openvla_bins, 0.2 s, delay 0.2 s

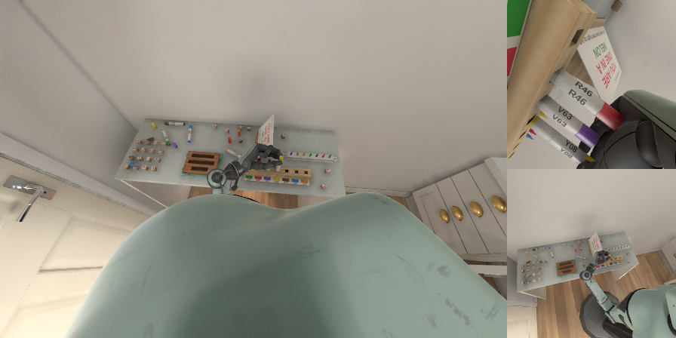R 102 -41 703, 100 8 -2, 8 -86 50, 9, tips 20 41 149, 31 70 150, 9 69 150, -13 52 67. Base. Head -33 62. Camera 739, 0 -47 -88

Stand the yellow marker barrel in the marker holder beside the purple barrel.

128 129 130 128 128 128 0 128 128 128 128 128 128 128 128 128 128 128 128 128 128 128 128 128
